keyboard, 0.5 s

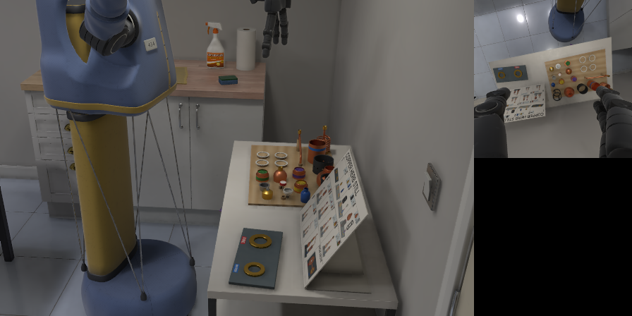R 126 419 1728, 0 100 0, 32 0 95, 152, tips 0 -92 177, 15 90 178, -15 90 178. Base. Camera 994, 1 43 90, 100 -2 0

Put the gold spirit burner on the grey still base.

> d1 f40 s1 q2 x26 thumb 0 17 -1 index 0 -19 0 middle 0 -19 0
